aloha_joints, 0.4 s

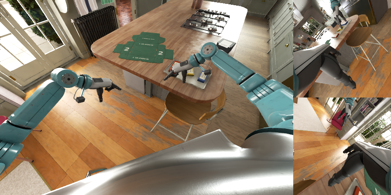R joints 38 54 -32 84 96 -70 -58, 479 -321 1013, 4 8 -100, 41 91 9, 72, tips 15 -12 123, 16 106 124, 6 44 75. L joints 51 28 -53 90 71 -63 -26, 492 58 1012, 3 -8 -100, -34 94 -9, 72, tips 15 12 123, 16 -106 124, 6 -44 75. Torso joints 429. Base. Head -18 55. Camera 103 -22 1474, 55 -18 -82, -31 -95 0
[0.898, 0.482, -0.927, 1.570, 1.235, -1.108, -0.457, 0.75, 0.015, 0.012, 0.123, 0.016, -0.106, 0.124, 0.006, -0.044, 0.075, 0.660, 0.951, -0.561, 1.468, 1.669, -1.220, -1.010, 0.75, 0.015, -0.012, 0.123, 0.016, 0.106, 0.124, 0.006, 0.044, 0.075, 0.429, 0.000, 0.000, 0.000, -0.316, 0.959]

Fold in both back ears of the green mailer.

[0.897, 0.482, -0.927, 1.575, 1.232, -1.107, -0.453, 0.75, 0.015, 0.012, 0.123, 0.016, -0.106, 0.124, 0.006, -0.044, 0.075, 0.658, 0.953, -0.559, 1.470, 1.672, -1.220, -1.011, 0.75, 0.015, -0.012, 0.123, 0.016, 0.106, 0.124, 0.006, 0.044, 0.075, 0.429, 0.057, 0.080, -0.063, -0.315, 0.959]
